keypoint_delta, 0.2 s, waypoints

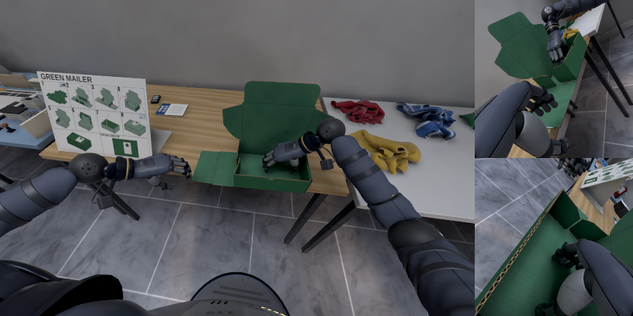R 157 504 384, 0 100 7, -99 -1 11, 76, tips 15 1 124, 21 93 125, 4 93 125, -13 93 121, -27 93 108. L -189 461 307, 33 93 15, -84 37 -40, 52, tips 15 -13 124, 21 -80 125, 4 -81 125, -13 -80 122, -28 -82 109. Base. Head 8 49. Camera 1301, 0 75 66, 100 0 0

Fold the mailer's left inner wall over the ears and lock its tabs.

R506519501490501496499498495t506501501i500498500m500500500r500500500l500501500 L474518505523496503518490481t500500500i500499500r500500500l501500500 E499500
